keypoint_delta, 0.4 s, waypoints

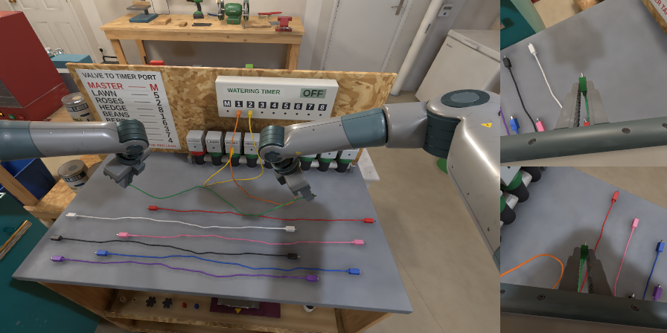R 183 563 450, 49 87 11, 21 0 -98, 13. L -415 565 505, -46 87 20, 39 0 92, 12. Base. Head 4 44. Camera 670, 0 70 72, 100 0 0

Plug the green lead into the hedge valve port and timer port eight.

R529430516470500536482500568 L653472480536501526530501559 B500500500 E500500
